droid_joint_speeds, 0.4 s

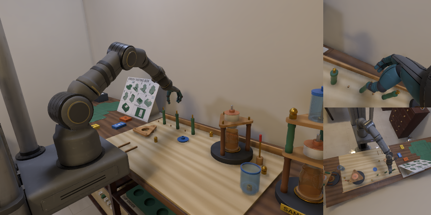R joints -7 51 20 68 -52 32 73, 662 195 180, 7 22 -97, 96 -28 1, 42, tips 12 12 104, 18 67 105, 4 67 106. Torso joints 569. Base. Camera -94 -618 492, 60 74 -30, 76 -65 -8

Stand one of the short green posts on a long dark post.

[-0.21, 0.25, 0.04, -0.29, -0.09, 0.03, 0.14, 0.47, 0.000, 0.000, 0.000, 0.000, 0.000, 0.000, 0.000, 0.000, 0.000, -0.001, 0.000, 0.000, 0.000]
